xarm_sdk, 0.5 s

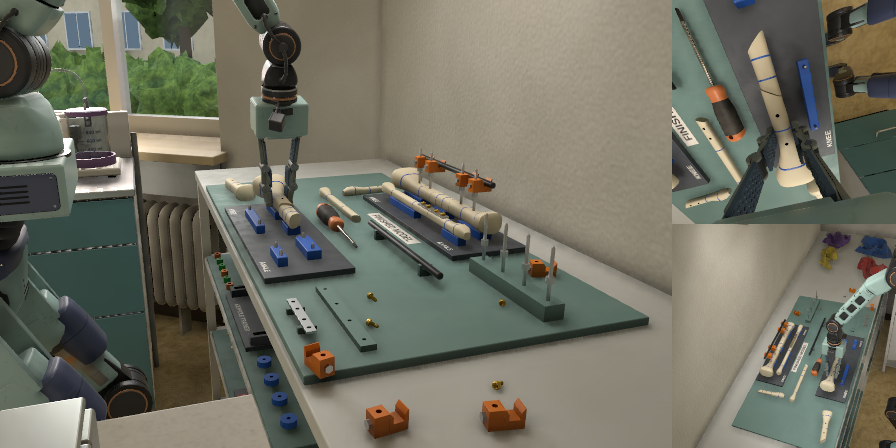R 456 33 71, 0 17 -99, -100 3 0, 26. Base. Camera 183 -1068 357, 32 90 -29, 94 -33 0
arm.set_servo_cartesian([456.3, 32.8, 70.9, 179.9, 9.9, -91.9])
arm.set_gripper_position(160)
base.move(0.0, 0.0, 0.0)

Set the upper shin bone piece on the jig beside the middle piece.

arm.set_servo_cartesian([455.7, 32.1, 66.0, 179.9, 9.9, -91.9])
arm.set_gripper_position(90)
